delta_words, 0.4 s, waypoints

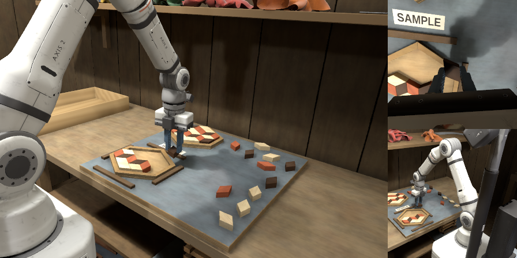R -47 412 863, 0 100 1, 90 0 -43, 29. Base. Camera 495, 2 37 93, 100 -4 0

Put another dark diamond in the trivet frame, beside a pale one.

R left 57 away 27 cw 27 close 29 B500500500
